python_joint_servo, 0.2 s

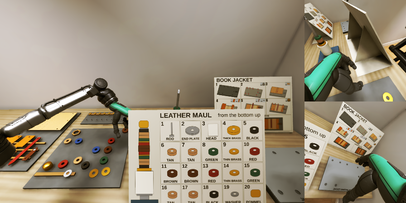R joints 88 110 -55 128 -92 78 -144, 379 -425 251, 0 0 -100, 97 -26 0, 96, tips 15 -12 123, 21 106 124, 4 106 125, -13 107 122, -28 104 102. L joints 86 40 -74 70 124 -91 -43, 497 142 117, -47 -5 -88, -11 99 0, 24, tips 15 -20 124, 15 -74 126, 6 -43 74, -10 -41 66, -22 -39 59. Torso joints 229. Base. Camera 158 6 466, 87 6 -49, 7 -100 -1
right.servo_j([1.542, 1.918, -0.954, 2.234, -1.612, 1.365, -2.511])
right.gripper.move(0.096)
right.move_thumb(0.015, -0.012, 0.123)
right.move_index(0.021, 0.106, 0.124)
right.move_middle(0.004, 0.106, 0.125)
right.move_ring(-0.013, 0.107, 0.122)
right.move_little(-0.028, 0.104, 0.102)
left.servo_j([1.501, 0.699, -1.290, 1.227, 2.156, -1.596, -0.757])
left.gripper.move(0.024)
left.move_thumb(0.015, -0.020, 0.124)
left.move_index(0.015, -0.074, 0.126)
left.move_middle(0.006, -0.043, 0.074)
left.move_ring(-0.010, -0.041, 0.066)
left.move_little(-0.022, -0.039, 0.059)
torso.move(0.229)
base.move(0.000, 0.000, 0.000)

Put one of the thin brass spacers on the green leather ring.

left.servo_j([1.471, 0.752, -1.289, 1.280, 2.152, -1.708, -0.887])
left.gripper.move(0.025)
left.move_middle(0.006, -0.044, 0.074)
left.move_ring(-0.010, -0.041, 0.065)
left.move_little(-0.021, -0.039, 0.059)
